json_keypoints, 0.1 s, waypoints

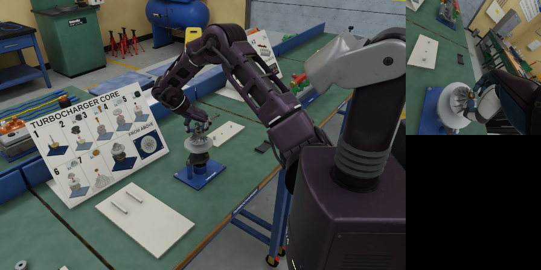R 327 -498 175, -1 0 -100, -97 -25 0, 10, tips 15 23 90, 15 56 92, 5 36 62, -8 34 53, -19 33 47. Base. Camera 252 360 716, 6 -84 -54, -100 -5 -3
{"arm": {"points": [327.2, -498.7, 294.8, 341.2, -494.4, 174.7, 311.9, -502.1, 174.8], "thumb": [14.5, 23.3, 90.0], "index": [14.5, 56.0, 91.6], "middle": [5.0, 36.3, 61.7], "ring": [-8.0, 33.5, 53.4], "little": [-18.5, 33.5, 46.9]}, "base": [0.0, 0.0, 0.000]}

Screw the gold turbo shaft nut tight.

{"arm": {"points": [325.5, -500.0, 295.0, 335.7, -488.0, 175.1, 314.9, -511.0, 175.0], "index": [14.5, 55.8, 91.6], "middle": [5.0, 36.8, 62.6], "ring": [-8.0, 33.5, 55.4], "little": [-17.5, 32.5, 49.9]}, "base": [0.0, 0.3, 0.001]}
